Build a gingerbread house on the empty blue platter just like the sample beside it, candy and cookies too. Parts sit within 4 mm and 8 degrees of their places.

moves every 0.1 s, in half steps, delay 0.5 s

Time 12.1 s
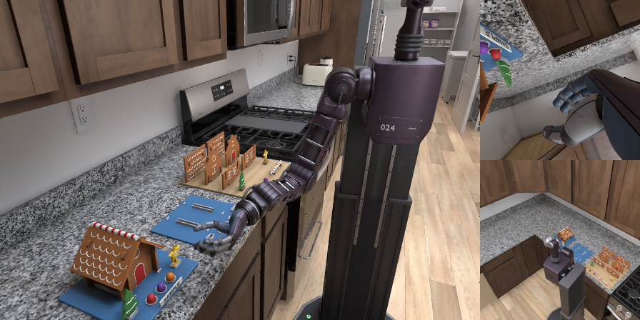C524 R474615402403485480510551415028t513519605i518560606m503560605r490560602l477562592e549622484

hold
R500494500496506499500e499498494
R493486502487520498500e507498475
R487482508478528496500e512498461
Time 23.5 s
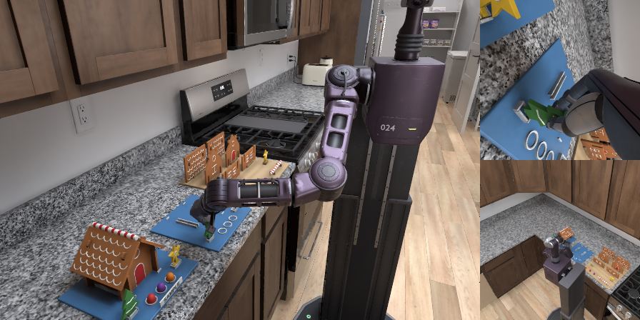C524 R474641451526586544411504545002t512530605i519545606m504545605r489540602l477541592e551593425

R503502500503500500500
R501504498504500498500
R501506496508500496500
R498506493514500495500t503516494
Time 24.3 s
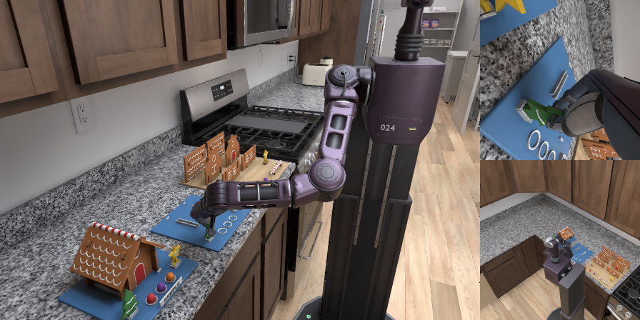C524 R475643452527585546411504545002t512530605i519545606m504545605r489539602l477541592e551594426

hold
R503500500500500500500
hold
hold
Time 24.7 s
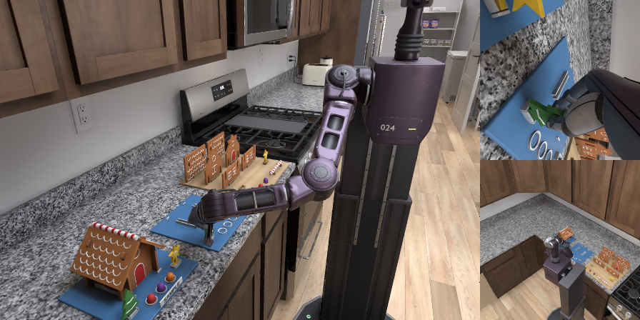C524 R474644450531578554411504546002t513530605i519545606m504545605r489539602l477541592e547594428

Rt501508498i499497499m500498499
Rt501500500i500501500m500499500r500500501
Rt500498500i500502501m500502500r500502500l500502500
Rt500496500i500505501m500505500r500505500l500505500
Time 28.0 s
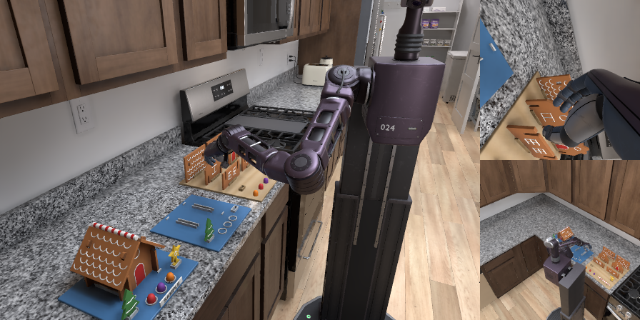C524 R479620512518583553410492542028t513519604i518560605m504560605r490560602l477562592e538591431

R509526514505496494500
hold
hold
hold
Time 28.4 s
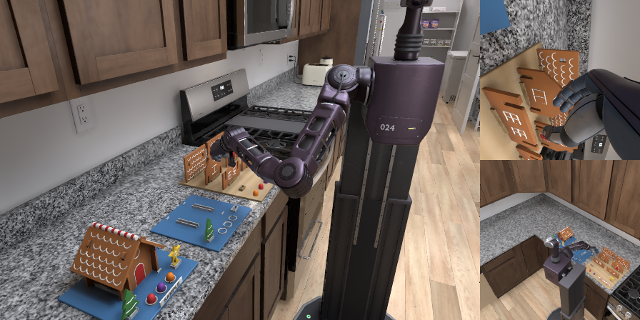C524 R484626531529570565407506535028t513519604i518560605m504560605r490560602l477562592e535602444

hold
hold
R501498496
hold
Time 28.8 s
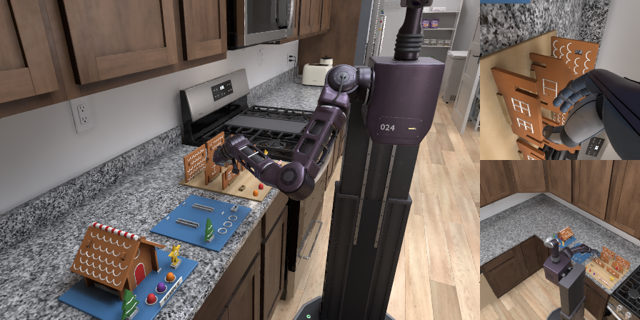C524 R486632535532564570406510533028t513519604i518560605m504560605r490560602l477562592e537606448

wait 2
R508528513t500505500i500496500m499496500r500495500l500495500
R512554524
R512556527i500496500m500496500r500495500l500495500
R510540520t500504500i500496500m500495500r500495500l500494500
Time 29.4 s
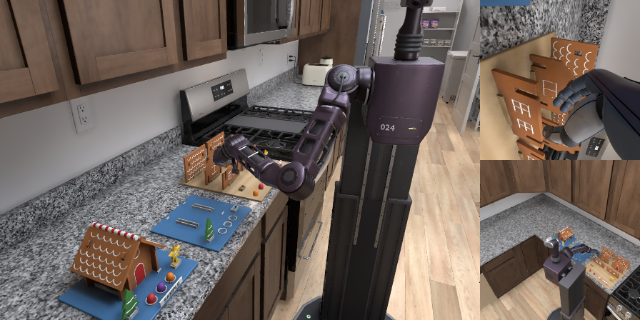C524 R486631535532564570406510533028t513519604i518560605m504560605r490560602l477562592e537606448

R507522510i500496500r500495500l500494500
Rt500503500i500495500m500495500r500495500l500494500
Rt500504500i500495500m500495500r500495500l501494500
Ri500495500m500495500r500495500l501494500
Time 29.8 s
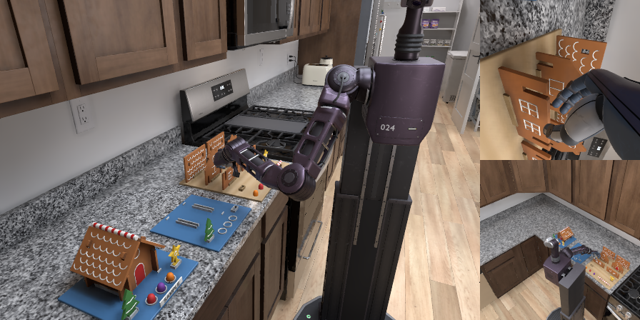C524 R487637537532564570406510533022t513522604i518557605m503557605r490557602l476558592e539608450

Rt500504500i500495500m500495500r500495500l500494500
Rt499504500i500495500m500495500r500495500
Rt499501500i500498500m500495500r500496500
Rt500503499i499498499m500500499r500496500l500498500
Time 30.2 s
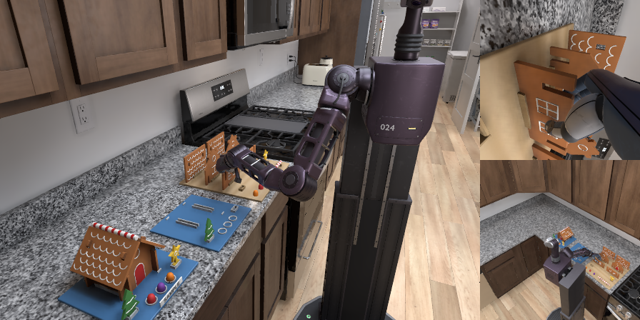C524 R488643540532564570406510533013t513526604i518552605m503552605r490551602l476551592e540611453

Rt501509497i499496498m500500499
R501496498t501514495i499494497m500499498
R501488498r500497499
R501476498m501497499
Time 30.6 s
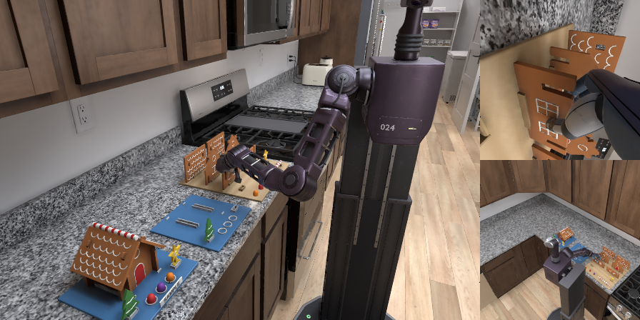C524 R488643540532564570406510533005t513529605i518547606m503546605r489545602l477545592e540611453

R501464498r501496498
R503460500i500493498
R503472500
hold
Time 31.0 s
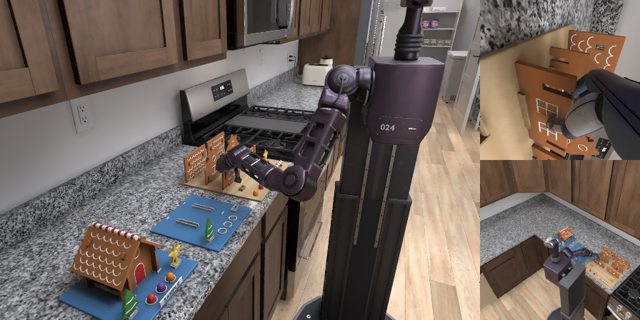C524 R488642540532564570406510533003t513530604i517546605m503545605r489542603l476543592e540611453

hold
hold
Rr500499499
R496496495502500501500
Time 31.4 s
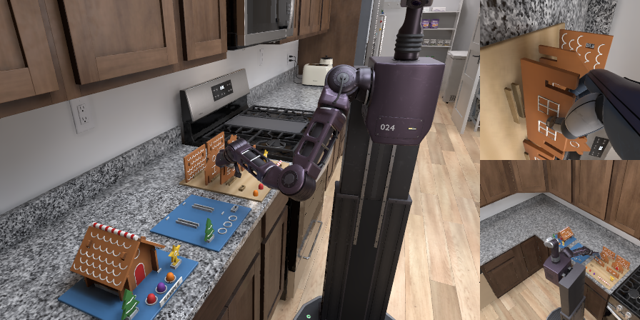C524 R488636540532564570406510533003t514531604i517547605m504545605r489541602l476543592e539609452

R475486471510492503500
R451478442516482505500
R442482424518472503500
R449492418513466502500
R458498423510462500500
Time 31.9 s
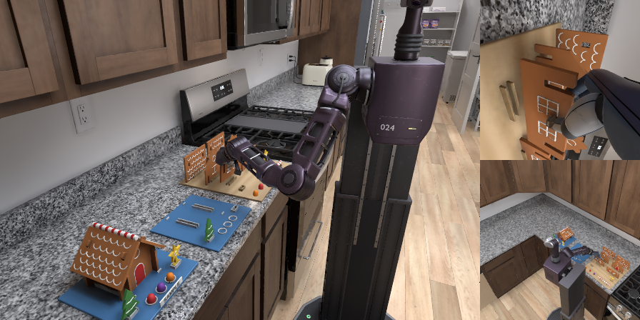C524 R488635540532564570406510533002t514531604i517547606m504545605r489541602l476543592e538609452

R463502427506462499500
R469502431504460498500t499511496
R475502433502460497500
R478502436501460496500
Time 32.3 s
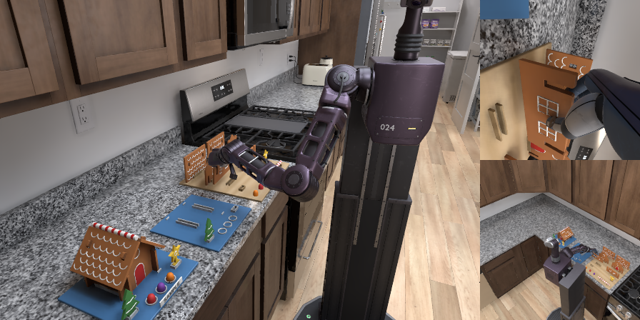C524 R479632531522558578403506523002t514531604i518547606m504545605r489541602l476543592e541608447

R480502440499462494500
R484502442498462496500e521518521
R485502444498462496500
R486502446498462493500
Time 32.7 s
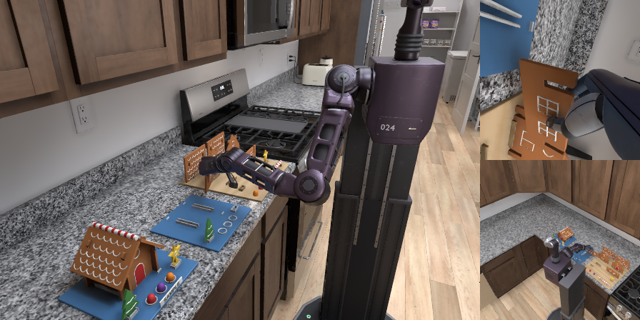C524 R470632515500554584400506497002t514531604i518547606m504545605r489541602l476543592e549610445

R487502448498462493500
R488502450498462493500
R489504452496462495500
R491504453495462494500
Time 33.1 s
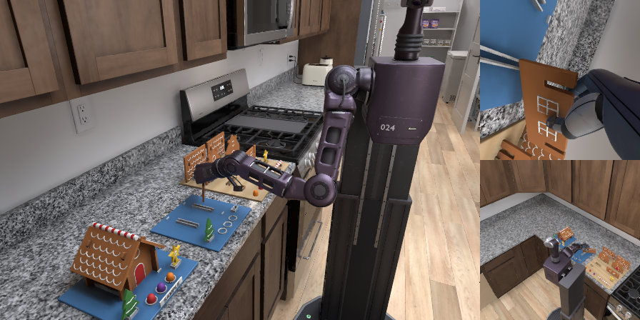C524 R465632503479554581405509470002t514531604i518547606m504545605r489541602l476543592e556615449

R492504454496462492500
R494502455496462492500
R494504458496462492500e489508534
R495504461496462492500e486506535
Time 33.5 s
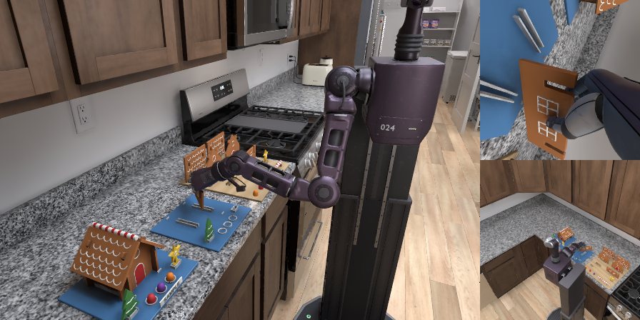C524 R462633491461557573417513446002t514531604i518547606m504545605r489541602l476543592e559618455

R496506462498462493500e484504538
R497506465496462495500e481504541
R496510469495462494500e480502540
R497510478496466495500e480502540
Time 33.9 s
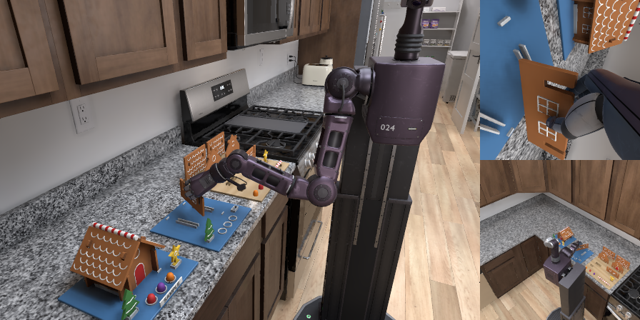C524 R459634481446561559435515425002t514531604i518547606m504545605r489541602l476543592e559621463

R499512484498472496500t498511496e485502546
R502508491500484497500e491502536
hold
hold
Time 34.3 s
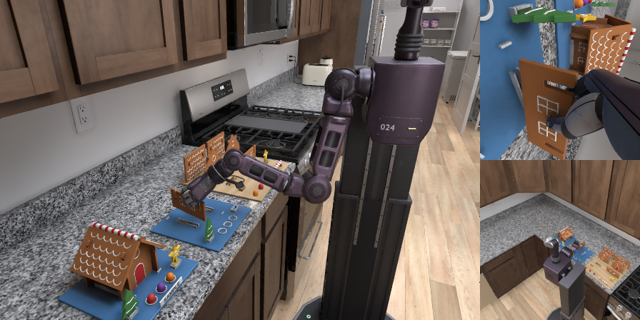C524 R457636473436565541459516410002t514531604i518547606m504545605r489541602l476543592e556622470

hold
R503498500496500502500
R503500502493502502500
R503506502
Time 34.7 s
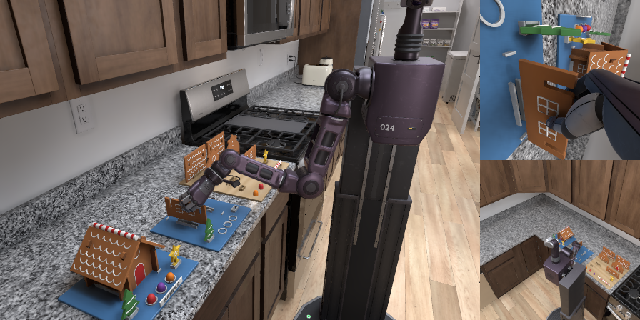C524 R457638469432568528477516404002t513531604i518547606m504545605r489542602l476543592e553623478

R503510500
R503510500
R503508500
R500506500
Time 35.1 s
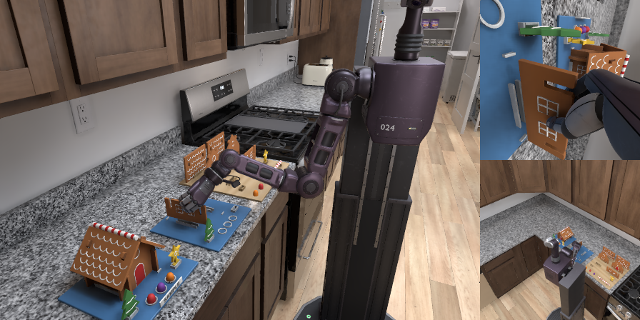C524 R457638469431568526477514404002t513531604i518547606m504545605r489542602l476543592e553623479

R500504500
R500504500
R500504500
R503504500502500501500
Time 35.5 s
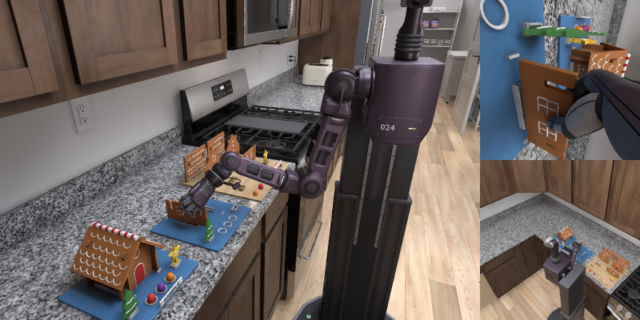C524 R457640469431568526476513404002t513531604i518547606m504545605r489542602l476543592e554623479

R504504498502500504500
R505504496504500505500
R505504496502500504500
hold
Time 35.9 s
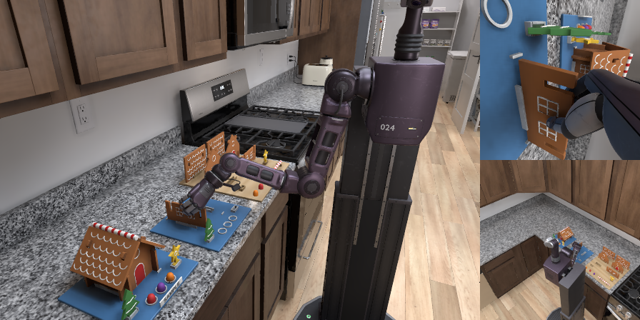C524 R457642469431568526476513404002t513531604i518547606m504545605r489542602l476543592e554623479

R503500500
hold
hold
hold
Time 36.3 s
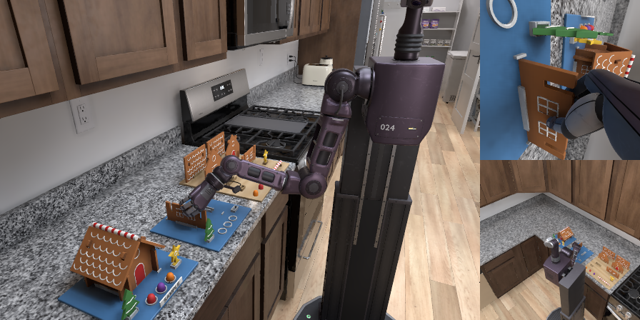C524 R457643469430566527476514404002t513531604i518547606m504545605r489542602l476543592e555623479

Rt499505498i500496498m500499499r500499500
Rt500499500i500499500m500499500r500499500
Rt500498500i500502500m500502500r500502500l500502500
Rt500496500i500504500m500505500r500505500l499504500
Rt499490500i500512500m500513500r499517500l500513500
Rt499490500i500512499m500513500r500516500l500516500
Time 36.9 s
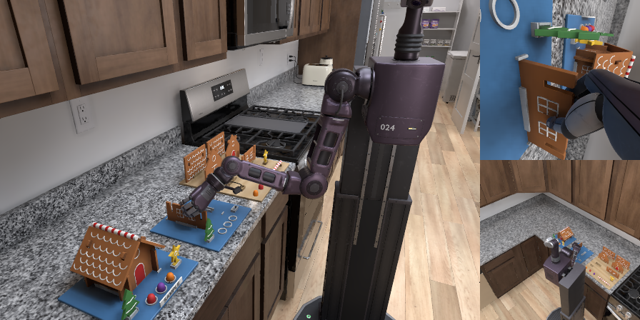C524 R457643469429566527476514404003t513531604i518547606m504545605r489542602l476543592e556624479

Rt500494500i500508499r501511500l500512500
Rt500498500i500503500r501505500l501508500
hold
hold
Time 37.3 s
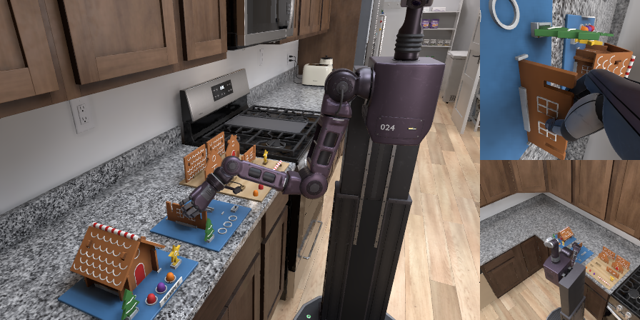C524 R457643469429566527476514404009t513527604i518550606m504548605r489545602l476545592e556624479

R505490496
R512476494
R522460491
R530444487e506502502
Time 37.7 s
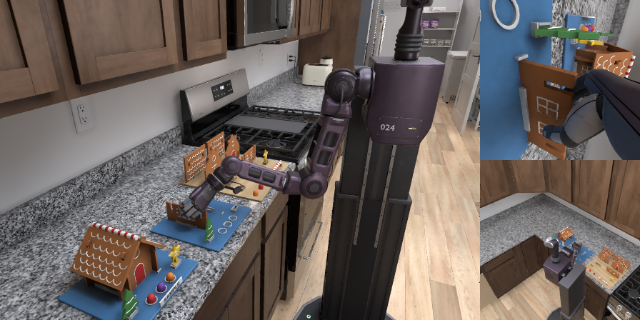C524 R457643469429566527476514404028t513519604i518560605m504559605r490559602l476560592e556624479

R530432493497508500500e504502515
R524426508492520504500e502500504
R517434528485530506500e504500491
R512456550482532507500e510500487
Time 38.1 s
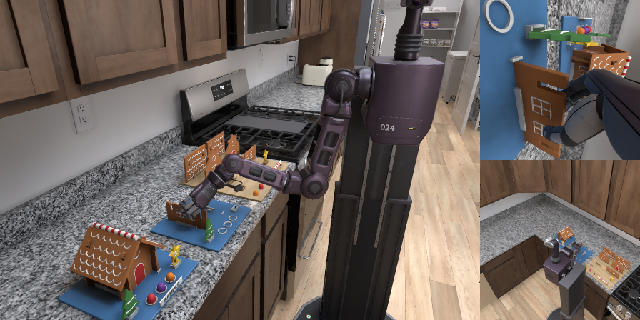C524 R458640468429566527476514404028t513519604i518560605m504560605r489560602l477562592e556624479

R511476568482534507500
R511488584482534507500
R517496591484536505500
R521500599488536503500e516504505
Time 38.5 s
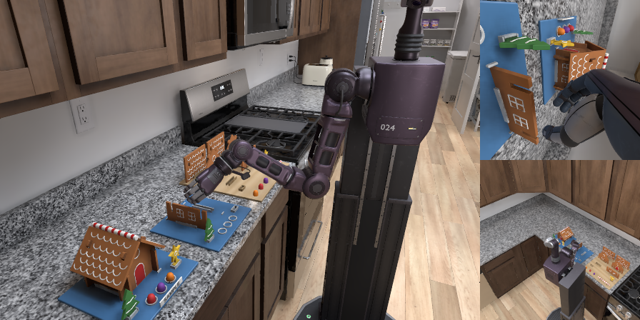C524 R464626469431565531467509406028t513519604i518560605m504560605r489560602l477562592e558624480

R524500601492538501500
R528502602494538501500
R533502603497538500500
R534502604498538499500e504500508
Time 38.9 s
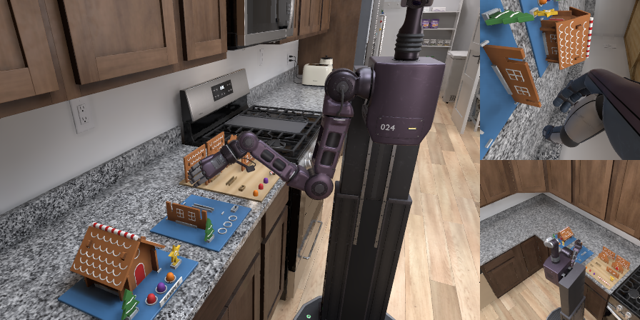C524 R466622484436567538446496416028t513519604i518560605m504560605r489560602l477562592e561624479

R537502603500538497500e498500506
R538504599502538494500e494500508
R542504597503538492500e493500512
R543502595503540492500
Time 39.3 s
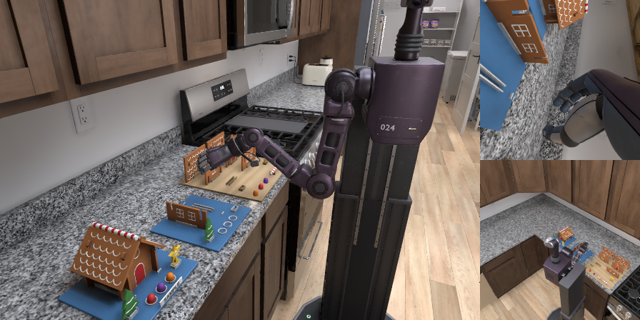C524 R471622505447569549426490434028t513519604i518560605m504560605r489560602l477562592e564625481

R544502594503540492500
R544504591504538491500
R543504588507536490500e484496515
R545504587507538490500
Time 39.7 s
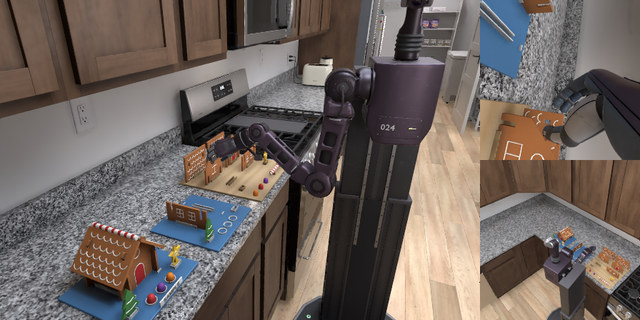C524 R479623527464571561411492456028t513519604i518560605m504560605r489560602l477562592e565625484

R544506578507538490500
R545508577506538489500
R541512571506536489500
R539516567507536490500
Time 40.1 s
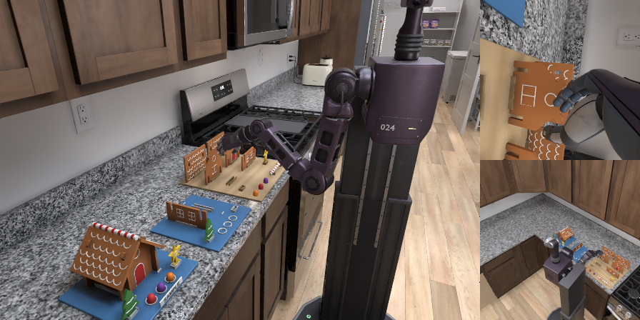C524 R488624547486571569402498481028t513519604i518560605m504560605r489560602l477562592e563625487

R532522557506534492500
R524528541505532494500
R515524524502522497500
R507512508501510498500e483498492
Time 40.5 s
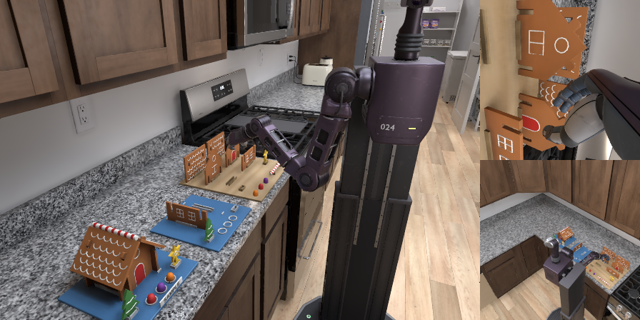C524 R498626564510568573400506508028t513519604i518560605m504560605r489560602l477562592e559624491

Re489498494
hold
hold
R504526511t500505500i500494500m499496500r500495500l500496499
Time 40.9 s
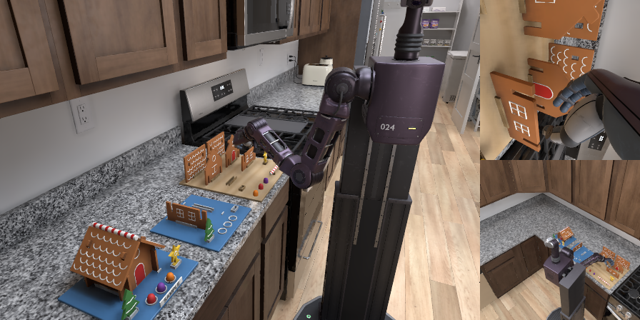C524 R505631575530565570406510531028t513519604i518560605m504560605r489560602l477562592e555623493

R509552522
R512556524t500505500i500494500m500496500r500495500l500495500
R509540517t500504500i500494500m500496500r500495500l500495500
R507520508t500503500i500494500m500496500r500495500l500495500
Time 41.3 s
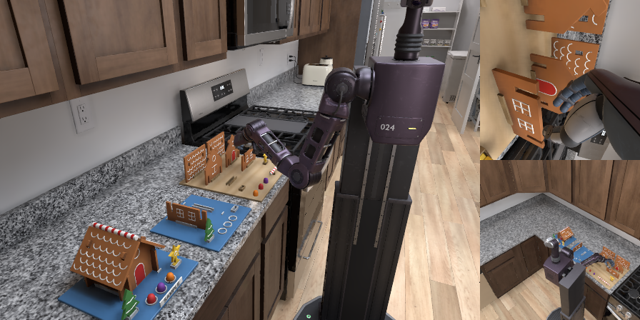C524 R505632576532564569406511533028t513519604i518560605m504560605r489560602l477562592e553623492

Rt500504500i500494500m500496500r500495500l500495500
Rt500504500i500494499m500496500r500495500l500495500
Rt500504500i500494500m500496500r500495500l500495500
Rt500504500i500494500m500496500r500495500l500495500
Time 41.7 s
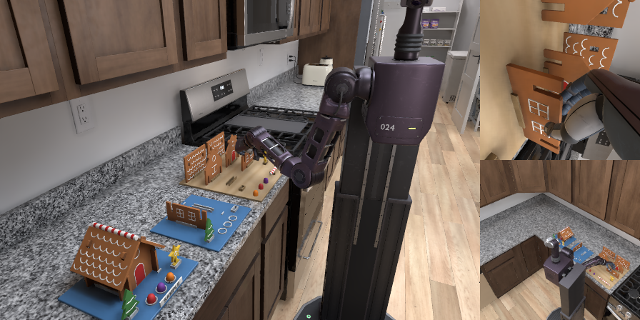C524 R507641580532564569406511533018t513524604i518554606m503555605r489555602l477557592e556623493

Rt500499500i500500499m500496501r500495500l500495500
R501500498i500500499m500496501l500496500
Rm500495500
Rt500506499i500495499m500499499r500496500l500496500
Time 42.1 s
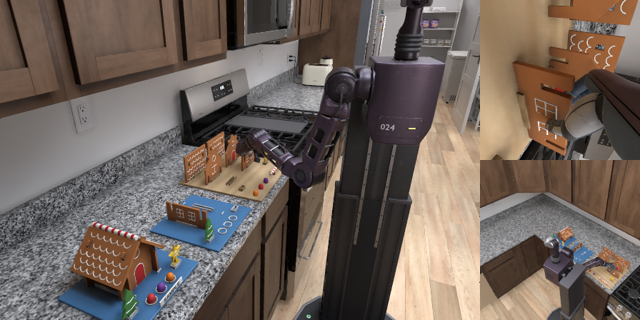C524 R507642581532564569406511533008t513528605i518547605m503550605r489548602l477550592e557623494

R502496497t500511497i499493498m500500498
R502488497t501515495i499491497m500499498
R500476497r501497498
R500464497t501513496
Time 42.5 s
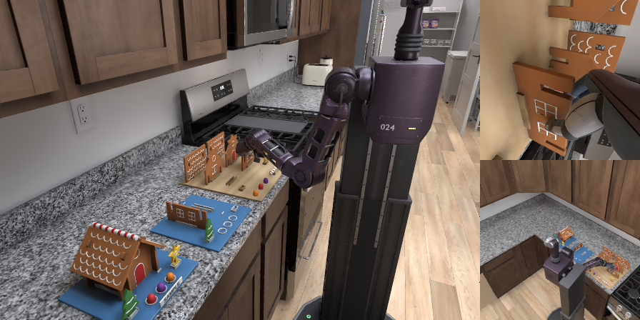C524 R507642581532564569406511533006t513527605i518546606m503546606r489543602l477545592e557623494

R501458498i499491497r501496498
R501470498t500512496r500498499
hold
R502498497
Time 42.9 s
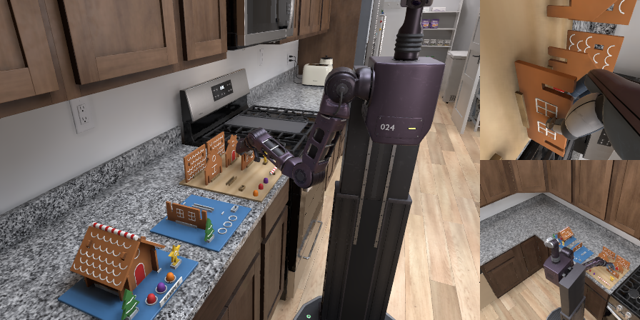C524 R507641581532564569406511533003t513529604i518545606m503545604r489541603l477541592e557623494

hold
hold
hold
R498458483504486501500
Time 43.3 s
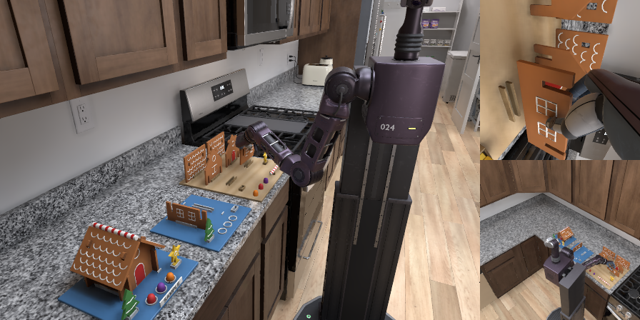C524 R507635581532565569406510533003t513530604i517546606m503544604r489540602l477541592e555623496

R491418468508472503500
R488402450512464504500e521504509
R483412437514464505500
R475424423514464505500t499512496i500490496
R471434415514464505500
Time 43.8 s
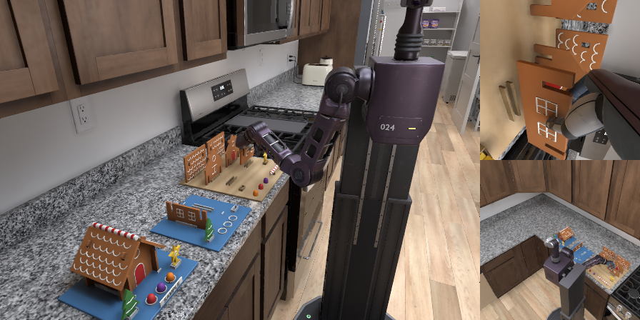C524 R507635581532564569406511533003t513530604i517546606m503544604r489541602l477541592e555623496

R468448410512464504500
R466458406509462504500
R465470403508462503500e510502480
R464482402507462500500e510502477
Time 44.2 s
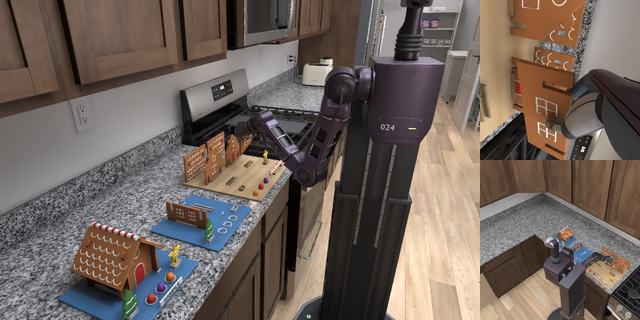C524 R504618573514560579401506513003t513530604i517546606m503544604r489541602l477541592e560624497

R462496401506462499500e510502480
R461504403502460497500e511504486
R461514405501460496500e510502487
R463522409499462494500e509502492
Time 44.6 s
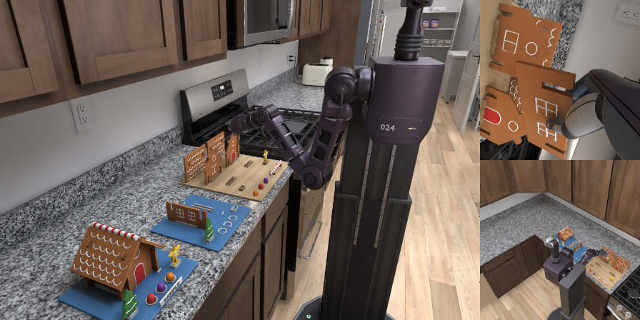C524 R496607555491553584401503487003t513530605i518545606m503544604r489541602l477541592e563624495

R465532413498462493500e508502493
R467538417496462492500
R469544421496462489500
R468548426494464488500
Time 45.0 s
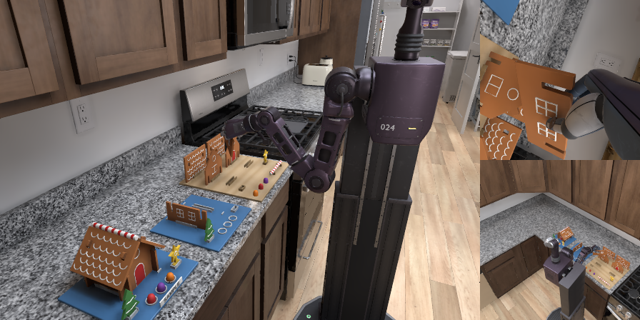C524 R488605535469550581408505461003t513530605i518545606m503544604r489541602l477541592e566625490

R471550433494464488500
R473554437494464488500e492498514
R475556443494464488500e492496527
R479556449492464487500e492492554
